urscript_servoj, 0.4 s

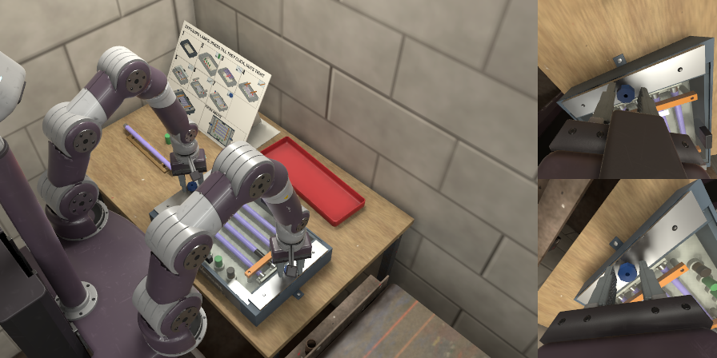R joints 1 19 36 104 -1 20 -57, 393 -193 82, 0 0 -100, -84 54 0, 39. L joints 2 22 31 109 0 18 55, 388 202 81, 1 0 -100, 84 -55 0, 39. Torso joints 768. Base. Camera -128 -682 1241, 45 48 -75, 73 -68 -1
servoj([0.0103, 0.3383, 0.6240, 1.8199, -0.0118, 0.3556, -0.9937]) # right
rq_move(150) # right
servoj([0.0390, 0.3780, 0.5449, 1.8956, -0.0061, 0.3161, 0.9559]) # left
rq_move(150) # left
set_torso([0.768])
set_base([0.000, 0.000, 0.0000])

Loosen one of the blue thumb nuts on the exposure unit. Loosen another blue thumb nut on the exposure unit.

servoj([0.0109, 0.3389, 0.6260, 1.8137, -0.0109, 0.3654, -0.0879]) # right
servoj([0.0473, 0.3772, 0.5516, 1.8860, 0.0221, 0.3268, 0.0105]) # left
set_base([0.000, 0.000, -0.0002])
